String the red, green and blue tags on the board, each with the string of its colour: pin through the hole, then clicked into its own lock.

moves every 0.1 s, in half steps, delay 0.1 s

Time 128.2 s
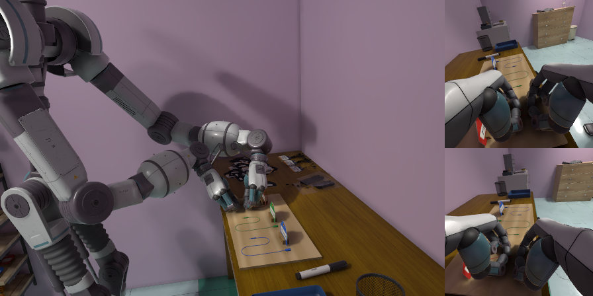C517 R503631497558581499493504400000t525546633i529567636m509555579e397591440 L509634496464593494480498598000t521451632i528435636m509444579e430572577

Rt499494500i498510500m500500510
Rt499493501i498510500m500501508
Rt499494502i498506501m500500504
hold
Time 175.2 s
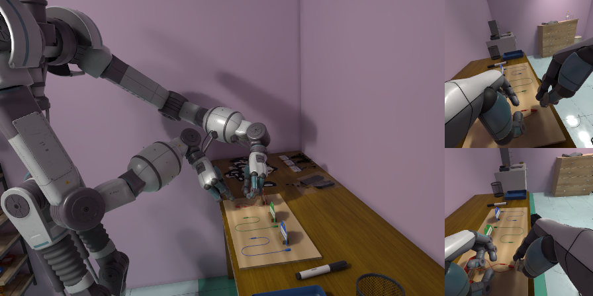C517 R496619496558581505493512401000t518548652i527563655m509554587e391593437 L512626500465592483475509596005t524460633i526423635m509446593e440552598

Rt502502499i501501500
Rt501496501i500509502
Rt500478504i498524504m500500501
Rt501460504i499553503m500500503
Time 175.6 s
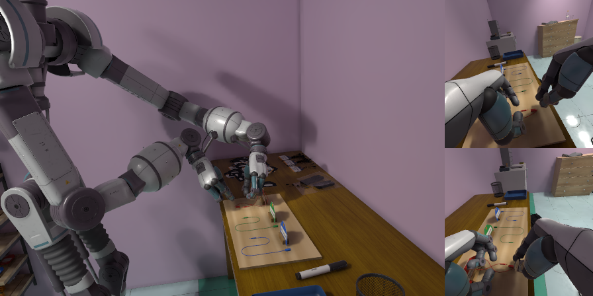C517 R496619496558581505493512401000t518546652i528564655m509554588e391593437 L512626500465592482475509596005t524460633i526423635m509446593e440552598

Rt502447499i496561497m500500505
Rt502457496
Ri497523494
Rt501488497
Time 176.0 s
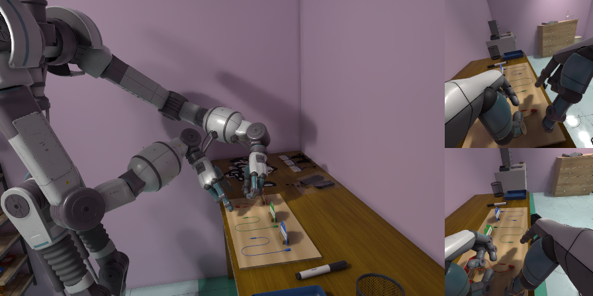C517 R496619496558581505493512401077t520492653i524626654m509554592e391593437 L512626500465592482475509596005t524460633i526423635m509446593e440552598

Rt501496499
Ri499500500
hold
Rt500507502i499498501
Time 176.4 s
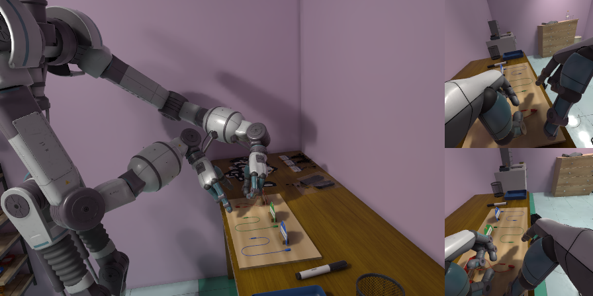C517 R496619496558581505493512401087t521485651i523631653m509554593e391593437 L512626500465592482475509596005t524460633i526423635m509446593e440552598

R500502500t500510502i499495502
R500504500t500512502i499492502 L500502500498500501500
R503506501t500510500i499490501 L502502499496500502500
R505506502t500510500i500491500 L502500499496500500500
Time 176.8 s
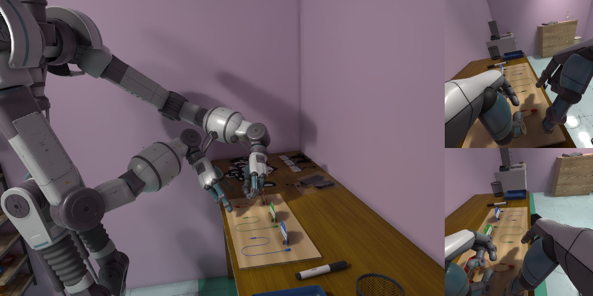C517 R496620496558581505493512401074t521494654i522624654m509554593e391593437 L512626500465592482475509596005t524460633i526423635m509446593e440552598

R508508502t500510500i500492499 L502500499496500500500
R508510502t500510500i500492500 L502500499496500500500
R507512501t500509498i500491500 L501500497494500501500
R507510501t500510492i500489496
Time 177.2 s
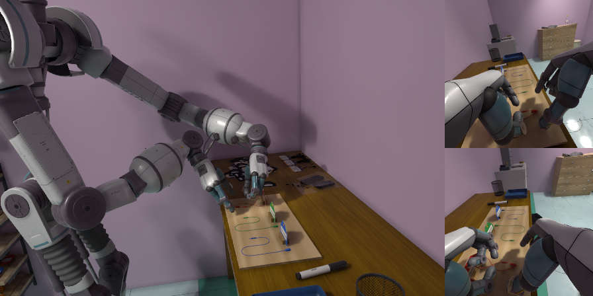C517 R498622496558582505492512401054t521508654i521611655m509554593e392593438 L512626499464591479475513596005t524460633i526423635m509446593e439553598

R508510502t502510487i501490492 L500502500496502500500
R508510502t503510483i502491487 L502500499496502500500
R505510502t502507487i503492485 L501500497496500502500
R504508500499500503500t500507492i502491488 L501500497496500502500
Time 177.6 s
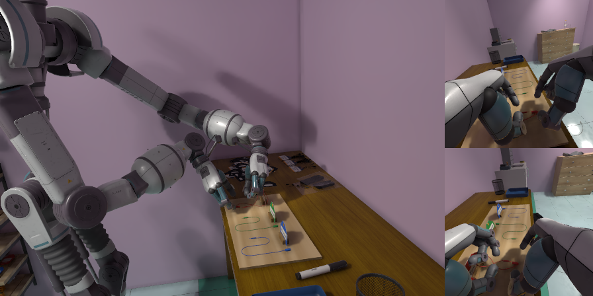C517 R499624497558582505493512401035t523520641i523598647m509554593e392593439 L512626499464590476476516596005t524460633i526423635m509446593e439554597

R503506501t500508497i502491494
R503504501500502504500t500510499i501490498
R500504500498502505500i501490500
R502502499498500505500i501490500
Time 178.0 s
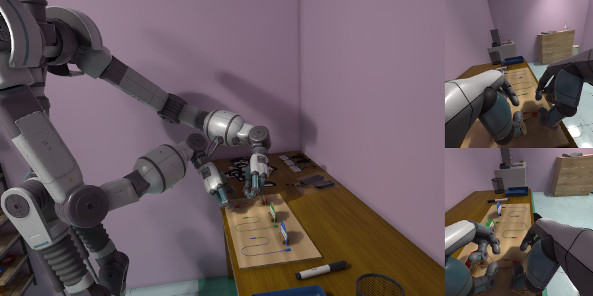C517 R500625497556583505491511401017t524531633i525585635m509554593e393592440 L512626499463589475476517596005t524460633i526423635m509446593e439555596

R502502499498500505500t500504500i501495500
R503502501t500506500i501495500
R501504502500500504500t500507500i500496500
R501504502498500505500t500497499i500497499
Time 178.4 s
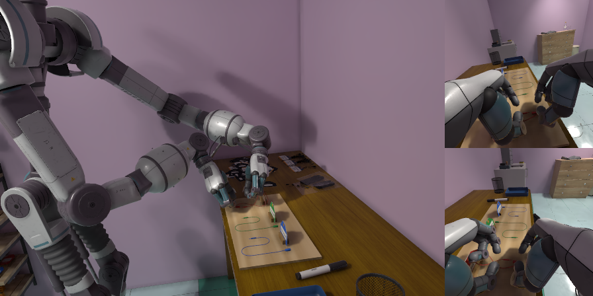C517 R500626497553585504491510401007t524538634i527577635m509554593e394592441 L512626499463589475476517596005t524460633i526423635m509446593e439554596

R503502501498500505500t500496500i500499500
R503502501498500505500t500499500i500499500
R502502499498500505500t500503500
R502502499t500505500e512496501
